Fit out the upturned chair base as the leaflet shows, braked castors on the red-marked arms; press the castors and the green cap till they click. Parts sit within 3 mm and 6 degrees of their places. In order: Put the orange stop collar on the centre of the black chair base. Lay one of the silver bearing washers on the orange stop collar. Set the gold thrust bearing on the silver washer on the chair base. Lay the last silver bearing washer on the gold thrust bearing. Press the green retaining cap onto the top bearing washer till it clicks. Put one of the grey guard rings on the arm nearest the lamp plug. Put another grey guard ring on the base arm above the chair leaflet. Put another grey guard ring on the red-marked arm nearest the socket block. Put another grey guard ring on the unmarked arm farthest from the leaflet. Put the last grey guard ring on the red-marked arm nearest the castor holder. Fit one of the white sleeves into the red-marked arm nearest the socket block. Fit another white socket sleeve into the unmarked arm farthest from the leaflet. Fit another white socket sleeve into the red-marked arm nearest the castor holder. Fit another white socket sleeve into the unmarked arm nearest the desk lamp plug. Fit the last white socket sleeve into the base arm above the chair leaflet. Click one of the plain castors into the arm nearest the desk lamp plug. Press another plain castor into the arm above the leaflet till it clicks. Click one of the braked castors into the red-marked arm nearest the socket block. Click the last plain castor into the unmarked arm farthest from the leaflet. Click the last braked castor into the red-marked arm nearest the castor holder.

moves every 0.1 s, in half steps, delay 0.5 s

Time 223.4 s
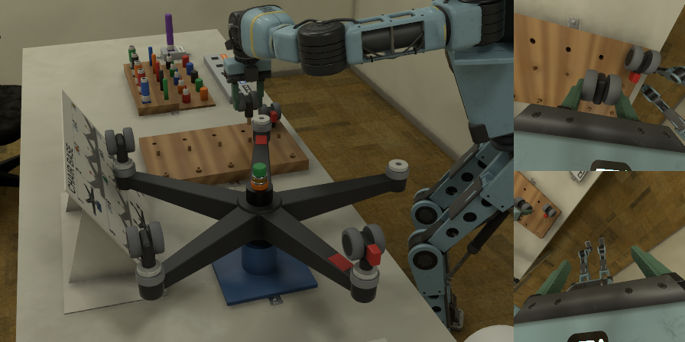C532 R559594696500600500526500597110e597575753 L496679621499600500596501528051e535617555

L555462413
L558466413
L561470413
L564474416
L566476416
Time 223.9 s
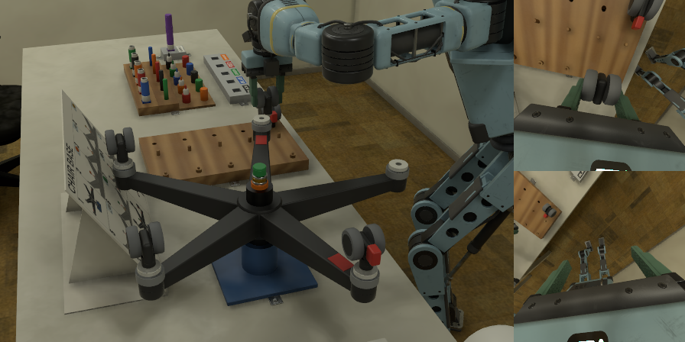C532 R559594696500600500526500597110e597575753 L509666597499600500596500528051e546611529

L568478417
L569480419
L571482417
L571482417
L571484417e616502460
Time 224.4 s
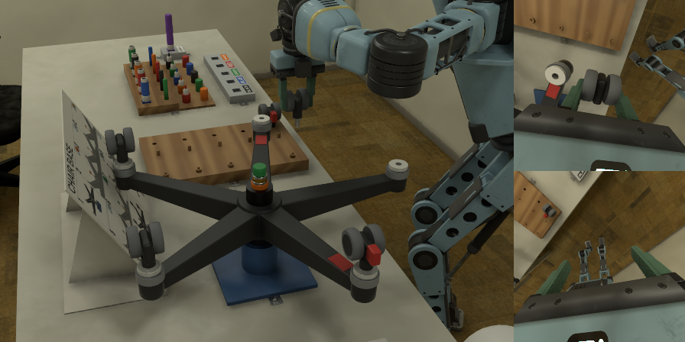C532 R559594696500600500526500597110e597575753 L526659574499600500596500528051e566608508

L569484419e621512471
L571482420
L571482420
L566482424
L559486431e604492512
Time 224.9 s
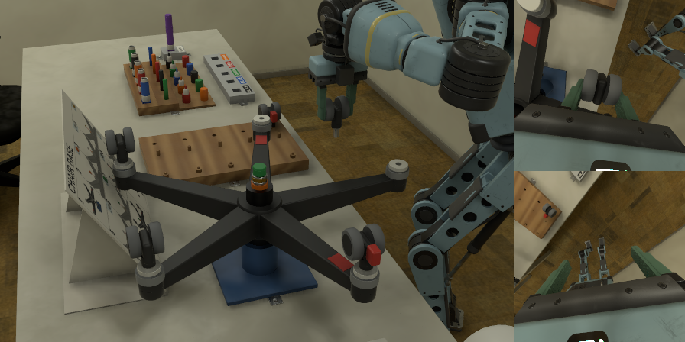C532 R559594696500600500526500597110e597575753 L546654551500600500596500528051e596607494

L543490449e580480513
L525492468e551474510
L510496485e527482505
L504498493
hold
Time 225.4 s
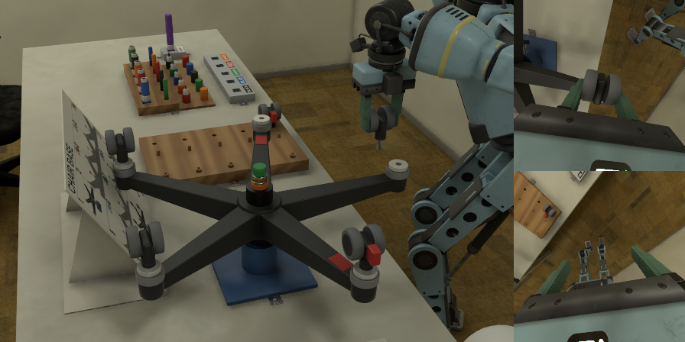C532 R559594696500600500526500597110e597575753 L564649530500600501596500528051e630609492

hold
hold
hold
hold
hold
